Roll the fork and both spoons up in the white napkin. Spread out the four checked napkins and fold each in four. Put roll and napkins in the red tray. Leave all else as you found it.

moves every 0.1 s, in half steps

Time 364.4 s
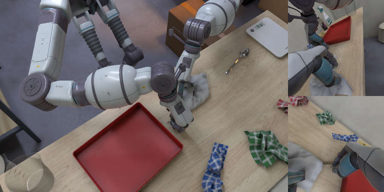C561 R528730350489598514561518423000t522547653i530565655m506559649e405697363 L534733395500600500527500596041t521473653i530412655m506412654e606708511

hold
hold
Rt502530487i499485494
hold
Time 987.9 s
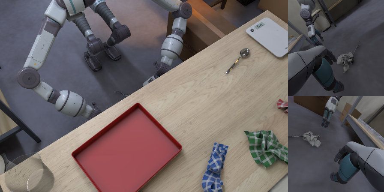C561 R444918432500600500598500519044t521526653i530590654m506590654e336790442 L504916497500600500581500559086t521495653i530389654m506389655e564818606

hold
hold
hold
hold
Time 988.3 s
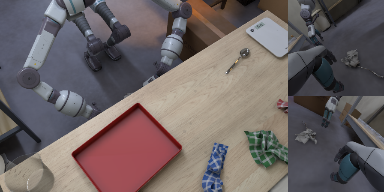C561 R444918432500600500598500519044t521526653i530590654m506590654e336790442 L504916497500600500581500559086t521495653i530389654m506389655e564818606

hold
hold
hold
hold
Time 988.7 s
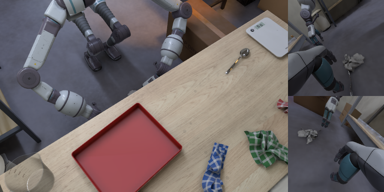C561 R444918432500600500598500519044t521526653i530590654m506590654e336790442 L504916497500600500581500559086t521495653i530389654m506389655e564818606

hold
hold
hold
hold
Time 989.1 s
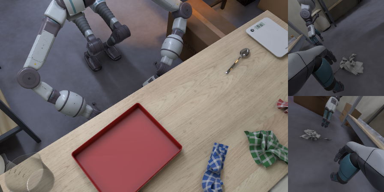C561 R444918432500600500598500519044t521526653i530590654m506590654e336790442 L504916497500600500581500559086t521495653i530389654m506389655e564818606

hold
hold
hold
hold
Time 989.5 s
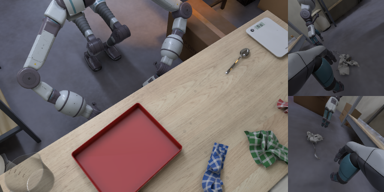C561 R444918432500600500598500519044t521526653i530590654m506590654e336790442 L504916497500600500581500559086t521495653i530389654m506389655e564818606

hold
hold
hold
hold
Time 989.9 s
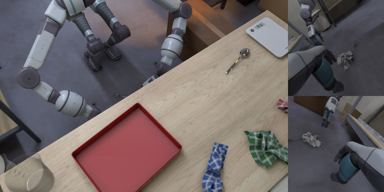C561 R444918432500600500598500519044t521526653i530590654m506590654e336790442 L504916497500600500581500559086t521495653i530389654m506389655e564818606

hold
hold
hold
hold
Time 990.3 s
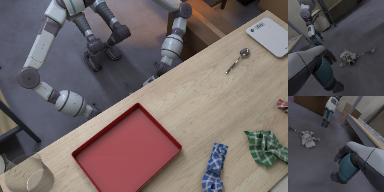C561 R444918432500600500598500519044t521526653i530590654m506590654e336790442 L504916497500600500581500559086t521495653i530389654m506389655e564818606

hold
hold
hold
hold
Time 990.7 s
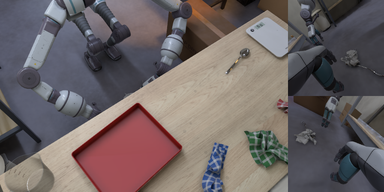C561 R444918432500600500598500519044t521526653i530590654m506590654e336790442 L504916497500600500581500559086t521495653i530389654m506389655e564818606

L463530484
L428558471e460548454
L409578465e447558443
L421582466e443558446
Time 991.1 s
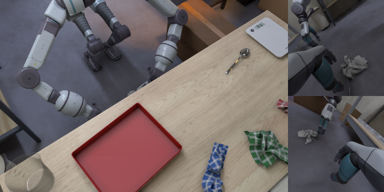C561 R444918431500600500598500519044t521526653i530590654m506590654e336790442 L492926492500600500581500559086t521495653i530389654m506389655e557826599

L432594476e440556454
L452594481
L473560489
L490522497
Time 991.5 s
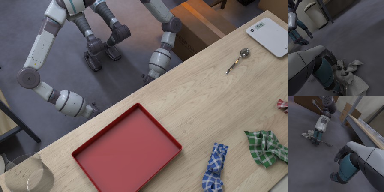C561 R444918431500600500598500519044t521526653i530590654m506590654e336790442 L481943488500600500581500559086t521495653i530389654m506389655e546836591

hold
hold
hold
hold
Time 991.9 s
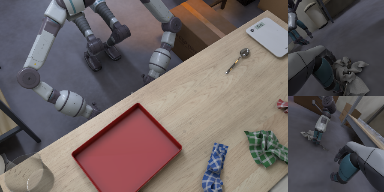C561 R444918432500600500598500519044t521526653i530590654m506590654e336790442 L481943488500600500581500559086t521495653i530389654m506389655e546836591

L500504500
L500508500
L500508502
L500508500
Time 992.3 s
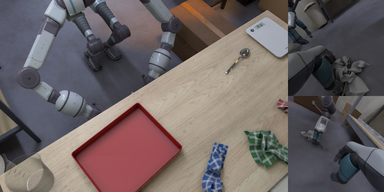C561 R444918432500600500598500519044t521526653i530590654m506590654e336790442 L481944488500600500581500559086t521495653i530389654m506389655e545836591

hold
hold
hold
Lt500499500i500501500
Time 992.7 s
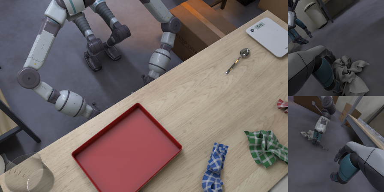C561 R444918432500600500598500519044t521526653i530590654m506590654e336790442 L481945488500600500581500559086t521495653i530389654m506389655e545836591

Lt500495500i500504500m500504500
Lt500494500i500506500m500505500
Lt500494500i500506500
Lt500495500i500505500m500505500
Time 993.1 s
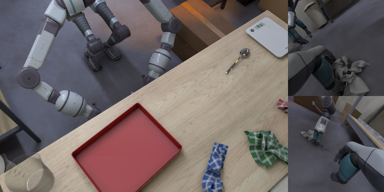C561 R444918432500600500598500519044t521526653i530590654m506590654e336790442 L481945488500600500581500559075t521489653i530396654m506393655e545836590

Lt500495500i500505500m500505500
Lt500496500i500505500m500505500
Lt500496500i500505500m500505500
Lt500496500i500505500m500505500
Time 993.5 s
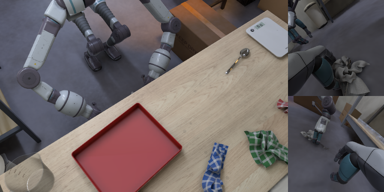C561 R444918432500600500598500519044t521526653i530590654m506590654e336790442 L481945488500600500581500559064t521485653i530402654m506398655e545836590

Lt500496500i500505500m499505500
Lt500496500i500505500m499505500
Lt500496500i500505500m500506500
Lt500496500i500505500m500506500
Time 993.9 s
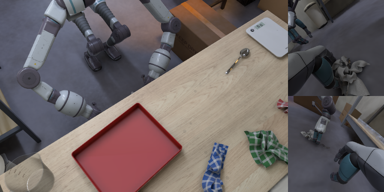C561 R444918432500600500598500519044t521526653i530590654m506590654e336790442 L481945488500600500581500559054t521480653i530408654m506404655e545836590

Lt500496500i500505500m500506500
Lt500496500i500505500m500506499
Lt500496500i500505500m500500499
Lt500496500i500505500
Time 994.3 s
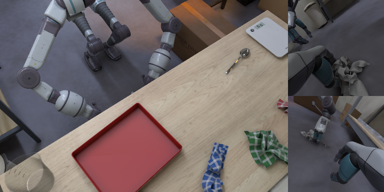C561 R444918432500600500598500519044t521526653i530590654m506590654e336790442 L481945488500600500581500559046t521477653i530413655m506409654e545836590

L500504500t500495500i500505500m500498500
L500506500t500495500i500505500
L500508502t500495500i500505500
L500510502t500495500i500506500
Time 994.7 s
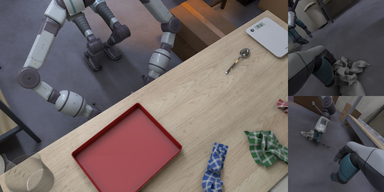C561 R444918432500600500598500519044t521526653i530590654m506590654e336790442 L481945487500600500581500559040t521473653i530417655m506407654e545836590

Lt500495500i500507500
Lt500494499i500508499
L504510504t500494500i500503499
Lt500495500
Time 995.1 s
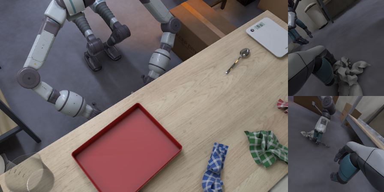C561 R444918431500600500598500519044t521526653i530590654m506590654e336790442 L481945487499600499581501559034t521467653i530418655m506407654e545836590

hold
Lt500496500
Lt500496500
Lt500495499
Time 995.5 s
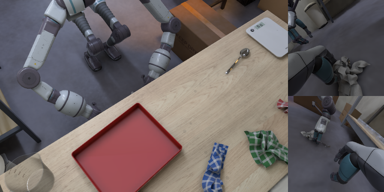C561 R444918432500600500598500519044t521526653i530590654m506590654e336790442 L481945487500600500581500559032t521465654i530418655m506407654e545836590

Lt500494499
hold
hold
Lt500497500
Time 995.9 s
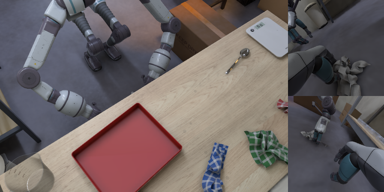C561 R444918432500600500598500519044t521526653i530590654m506590654e336790442 L481945487500600500581501559028t521461653i530419655m506407654e545836590

hold
Lt500497500
Lt500496500
hold
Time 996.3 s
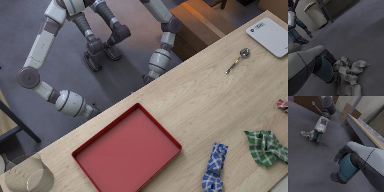C561 R444918432500600500598500519044t521526653i530590654m506590654e336790442 L481945487500600500581500559026t521460654i530419655m506407654e545836590

L500510502t500499499
Lt501486495i500512497m500505499
Lt503474490i499519494m500509498
L502508504t504470488i499523492m500511498
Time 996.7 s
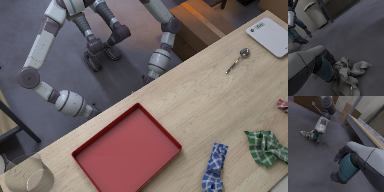C561 R444918432500600500598500519044t521526653i530590654m506590654e336790442 L481945487500600500581500559005t522446649i529427653m506413653e545837590

L502506502t503480491
L502508502t503482492i500517494m500504499
Lt504482492i500518494m500503499
Lt504482492m500503499
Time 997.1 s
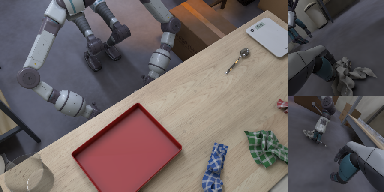C561 R444918432500600500598500519044t521526653i530590654m506590654e336790442 L481945487500600500581501559001t521444649i530428653m506418652e545837590

Lt504481491i500519493m501504499
L502510502t504480491
Lm500504499
Li499519492
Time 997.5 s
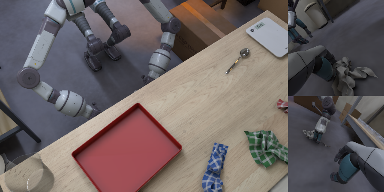C561 R444918432500600500598500519044t521526653i530590654m506590654e336790442 L481945487499600500581501559000t522444649i531428654m506419652e545837590

Lt503479491i498520492
hold
hold
Lt504479490i500521492m500504499
